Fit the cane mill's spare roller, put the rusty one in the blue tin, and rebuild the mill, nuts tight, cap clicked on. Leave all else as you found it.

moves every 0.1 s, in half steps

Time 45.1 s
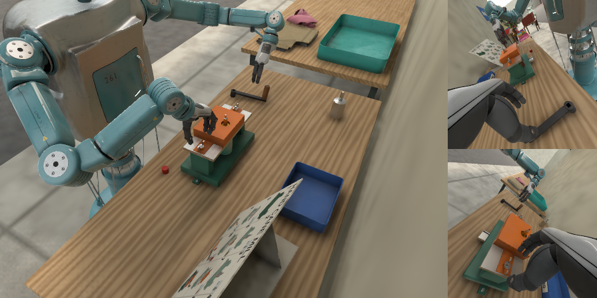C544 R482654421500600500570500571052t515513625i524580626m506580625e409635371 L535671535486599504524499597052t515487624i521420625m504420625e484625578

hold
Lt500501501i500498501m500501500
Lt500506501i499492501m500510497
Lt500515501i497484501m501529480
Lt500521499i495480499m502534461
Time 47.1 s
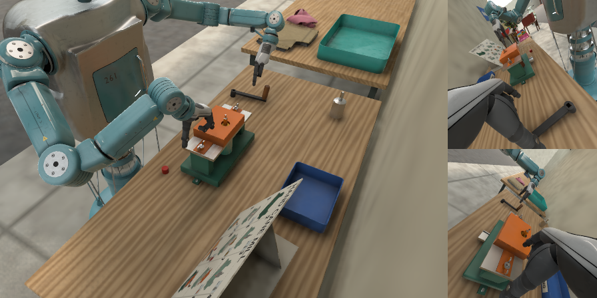C544 R482654421500600500570500571068t515491624i518603625m505545585e409635371 L535671535486599504524499597071t515512623i515395624m506457574e484625578

Rt500497499i497503499m501498493
Rm501499494
hold
Rm500500497
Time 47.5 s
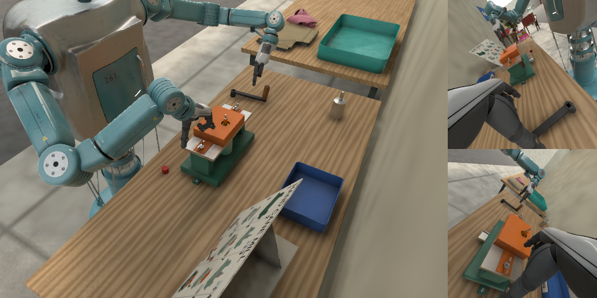C544 R482654421500600500570500571071t515488623i515605624m506544575e409635371 L535671535486599504524499597071t515512623i515395624m506457574e484625578

hold
Rt500502501i500498501 Lt500497501i500502501
Rt500511501i500493501 L500484500t500489502i500512502
Rt500516501i500488501 L500458500499500497500t500484501i500517501
Rt500514500i500488500 L497438497t500486500i500513500
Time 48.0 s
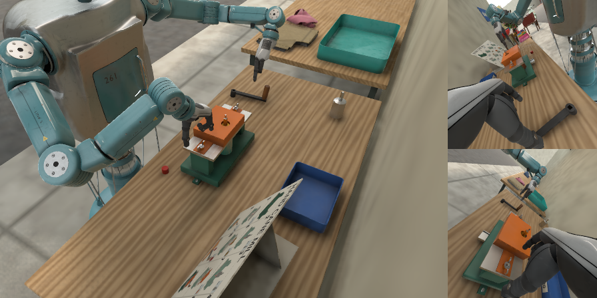C544 R482654421500600500570500571053t515501624i515594625m506544574e409635371 L535666535487599504524499597051t515499625i515409625m506457574e484623579

Rt500512500i500488500 L495428491499500497500t500490500i500510500
Rt500513500i500488500 L490430476498500495500t500489500i500511500e502472512
Rt500513500i500488500 L484440461498500495500t500486500i500513500
Rt500502500i500499500 L479456446497500497500t500493500i500505500m500500499
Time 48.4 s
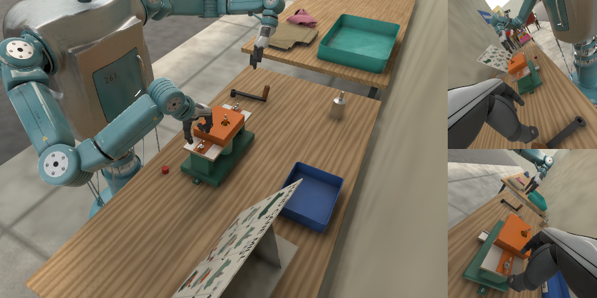C544 R481654421500600500570500571031t515516624i515579625m506544574e409635371 L532652529491600503524499597030t515485625i515423625m506457574e484618581

Rt501511499i501489499m500500498 L476476434497500497500t501481497i502516497m500500497
Rt500499500i500497500m501500500 L474492428497500497500t500499500i500502500m501500500
Rt500502500i500496500m500500501 L472502428499500497500t500501500i500501500m500500501
Rt500509499i500490499m500499500 L472506428499500497500t500505501i499495501
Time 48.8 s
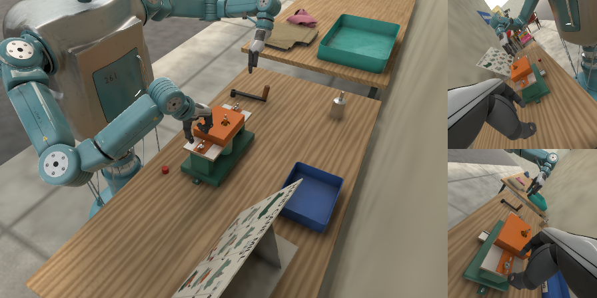C544 R482654421500600500570500571026t515518624i515575625m506544574e409635371 L526650513493600502524499597023t515481624i516427625m506457574e486620578

Rt501523495i502478495m500500497 L473508426497500497500
Rt500503500i500497500m500501500 L472508428497500497500
Rt499491502i499510502m500500502 L472508428498500495500
Rm500500502 L473508426
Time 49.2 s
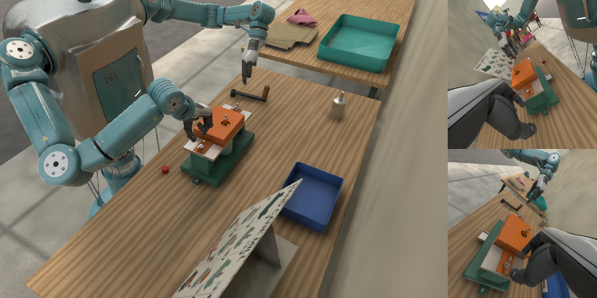C544 R482654421500600500570500571015t515526624i516568625m506544574e409635371 L521652499496600501524500597024t515481624i515426625m506457574e488625572

Rt500493501 L473508426499500497500
L474508428497500497500
L474506433497500497500
L476506438499502497500
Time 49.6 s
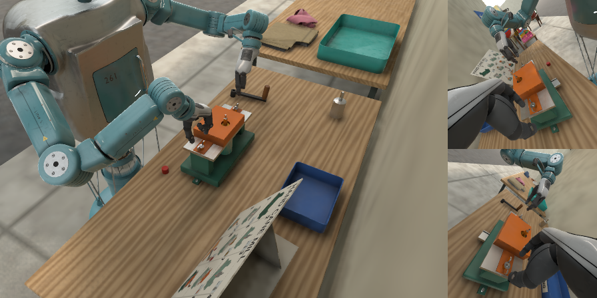C544 R482654421500600500570500571024t515519625i515574626m506543574e409635371 L515653482498600500524500597024t515481624i515426625m506457574e492630564

L479506446499502497500
L487504464499500497500
L493502486
hold
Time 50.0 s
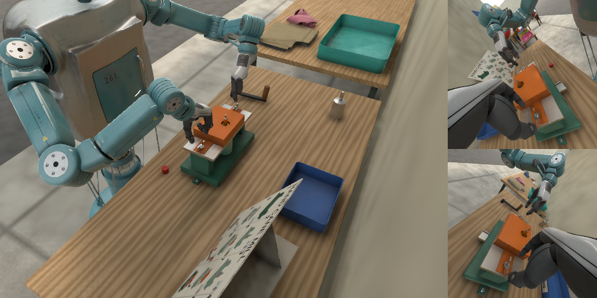C544 R482654421500600500570500571024t515519625i515574626m506543574e409635371 L512654476500600500525500597024t515481624i515426625m506457574e493632558

hold
R501504498 L499502502
R505516489 L488514514
R508530482 L476526527
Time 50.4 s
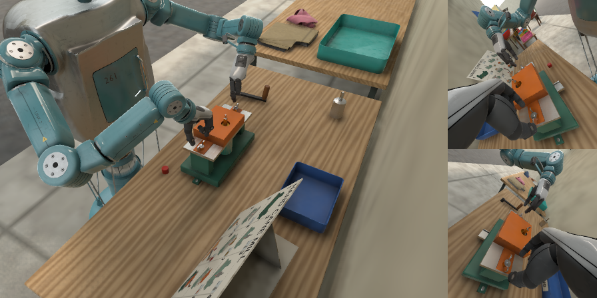C544 R482656420500600500570500571024t515519625i515574626m506543574e409635371 L511655477500600500525500597024t515481624i515426625m506457574e492632560

R506536485 L477534523
R503536493 L488536514
R502534496 L496536505
R499532502 L500534500
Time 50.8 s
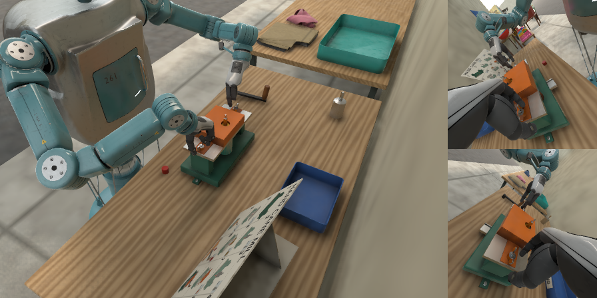C544 R483664418500600500570500571024t515519625i515574626m506543574e407638371 L508664480500600500525500597024t515481624i515426625m506457574e488634565

R494520510 L504522491
R488506519 L510508480
R488500519 L515500480
R488500514 L514498486
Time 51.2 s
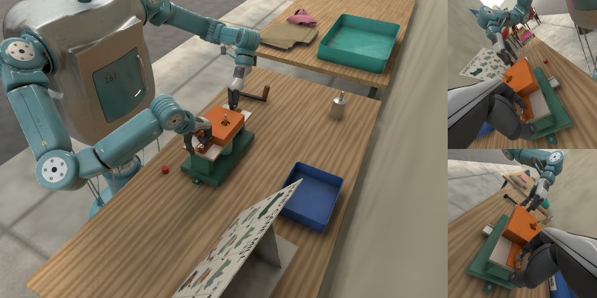C544 R481666421500600500570500571024t515519625i515574626m506543574e405640372 L510666477500600500525500597024t515481624i516427625m506457574e489636562

R485500511499500502500 L515498491498500499500
R484500508 L516500494i499498500
R481500503 L519500497i499497501
R479500498i501500499 L521500502
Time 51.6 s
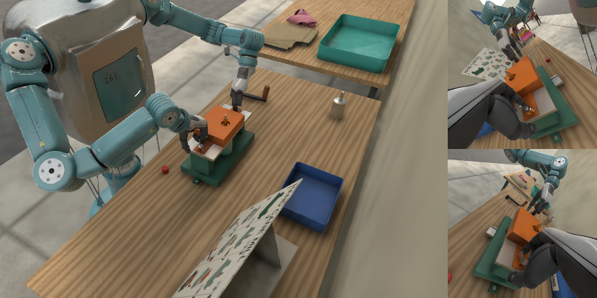C544 R477666423500600500570500571026t515519625i514576626m506543574e404640371 L513666476500600499525501597025t515481624i516424626m506457574e490636559

R478500491i501499499 L522500509i499499500
R478500484i501497499 L523500518
R483500473 L518500529
R491500464i501494500 L511500537i499503500
